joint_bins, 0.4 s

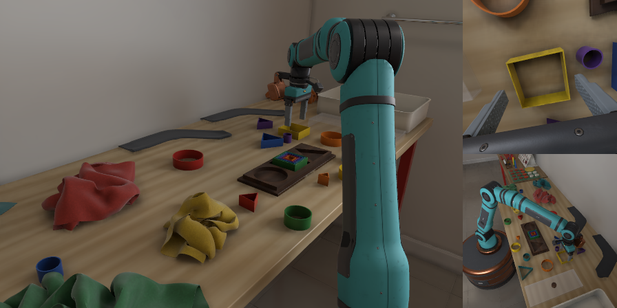R joints 69 23 81 0 76 -50, 357 -760 59, 0 0 -100, 33 94 0, 96. Camera 161 527 462, 29 -87 -39, -94 -33 3

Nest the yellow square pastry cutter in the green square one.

128 129 135 128 120 130 207
